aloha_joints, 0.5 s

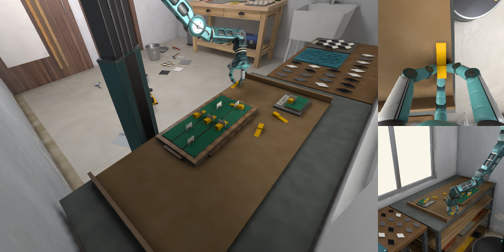R joints -37 32 46 -39 -88 -74, 475 213 26, 0 0 -100, -44 90 1, 17, tips 0 -16 152, 17 10 153, -14 8 152. Torso joints 785. Base. Camera 521 -842 563, -26 72 -64, 96 28 -7
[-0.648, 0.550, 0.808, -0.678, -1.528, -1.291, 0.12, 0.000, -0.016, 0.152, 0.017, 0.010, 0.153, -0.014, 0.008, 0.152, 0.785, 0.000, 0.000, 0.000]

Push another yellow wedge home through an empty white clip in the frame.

[-0.634, 0.633, 0.803, -0.647, -1.669, -1.153, 0.02, 0.000, -0.006, 0.148, 0.003, 0.001, 0.145, -0.003, 0.002, 0.147, 0.785, 0.000, 0.000, 0.000]
